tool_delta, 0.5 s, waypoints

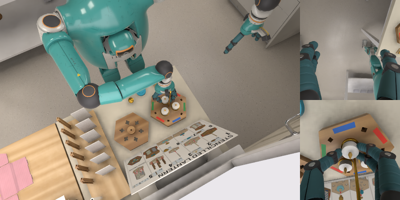R 43 990 389, 5 99 -15, 97 -1 23, 27, tips 0 -23 145, 12 21 146, -12 20 146. L 362 778 554, 0 100 0, -88 0 -47, 126, tips 0 75 145, 12 -74 147, -12 -74 147. Base. Camera 1885, -3 93 36, 100 3 0

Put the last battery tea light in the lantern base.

R501499504500500500485t500515495i500488497m500488496 L500500500 B500500500
